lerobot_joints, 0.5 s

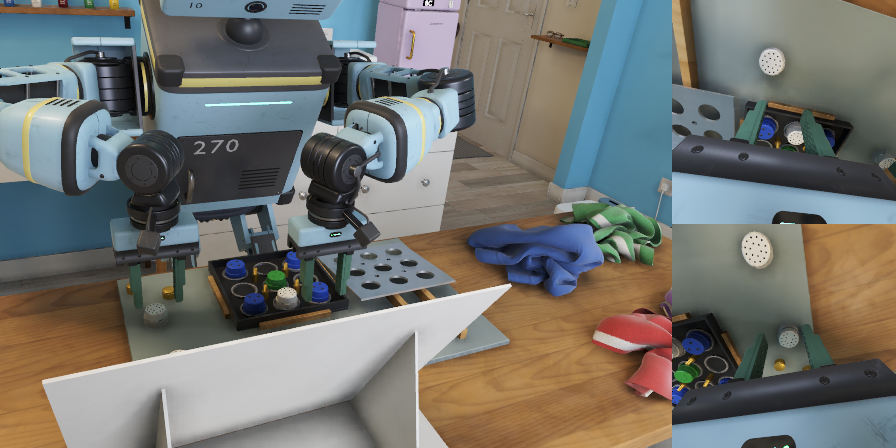R joints 131 48 -102 112 -86 84 -118, 483 -227 73, 0 -2 -100, 1 -100 2, 46. L joints 130 11 -102 81 100 -81 70, 543 12 75, 1 0 -100, 1 -100 0, 46. Torso joints 349. Base. Camera 1213 -309 557, -80 40 -44, 41 91 8
{"right_j1.pos": 131.1, "right_j2.pos": 48.2, "right_j3.pos": -102.3, "right_j4.pos": 111.7, "right_j5.pos": -86.2, "right_j6.pos": 83.8, "right_j7.pos": -118.0, "right_grip.pos": 42, "left_j1.pos": 130.0, "left_j2.pos": 10.8, "left_j3.pos": -102.0, "left_j4.pos": 81.3, "left_j5.pos": 99.6, "left_j6.pos": -81.1, "left_j7.pos": 69.5, "left_grip.pos": 42, "t1.pos": 348.5, "forward.pos": 0.0, "left.pos": 0.0, "turn_left.pos": 0.0}

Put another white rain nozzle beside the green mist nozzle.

{"right_j1.pos": 131.0, "right_j2.pos": 50.8, "right_j3.pos": -103.6, "right_j4.pos": 117.1, "right_j5.pos": -87.3, "right_j6.pos": 82.8, "right_j7.pos": -115.2, "right_grip.pos": 42, "left_j1.pos": 127.7, "left_j2.pos": 10.9, "left_j3.pos": -102.5, "left_j4.pos": 71.2, "left_j5.pos": 99.1, "left_j6.pos": -81.2, "left_j7.pos": 59.6, "left_grip.pos": 42, "t1.pos": 346.8, "forward.pos": 0.0, "left.pos": 0.0, "turn_left.pos": 0.0}
